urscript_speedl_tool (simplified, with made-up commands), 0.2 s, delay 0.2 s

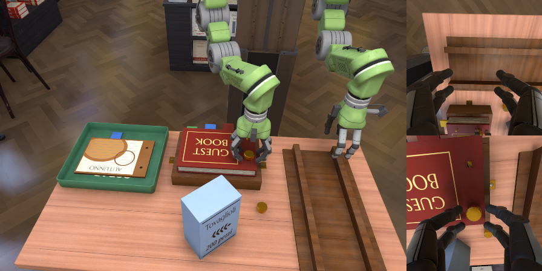R 137 665 608, 0 100 0, 99 0 -14, 41, tips 18 -28 147, 18 29 147, -18 26 146, -18 -26 146. L 394 626 618, 0 100 1, -8 0 -100, 79, tips 18 48 146, 18 -48 146, -18 -48 147, -18 48 146. Base. Camera 1609, 0 69 72, 100 0 0

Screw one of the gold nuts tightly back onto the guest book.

right: speedl(in_tool([0.002, 0.017, 0.003, 0.00, 0.01, -2.10]), a=5)
right: rq_move(173)
right: set_thumb([0.000, 0.000, 0.000])
right: set_index([0.000, 0.000, 0.000])
right: set_middle([0.000, 0.000, 0.000])
right: set_ring([0.000, 0.000, 0.000])
left: speedl(in_tool([0.000, 0.000, 0.000, 0.00, 0.00, 0.00]), a=5)
left: rq_move(94)
left: set_thumb([0.000, 0.000, 0.000])
left: set_index([0.000, 0.000, 0.000])
left: set_middle([0.000, 0.000, 0.000])
left: set_ring([0.000, 0.000, 0.000])
set_base([0.000, 0.000, 0.00])
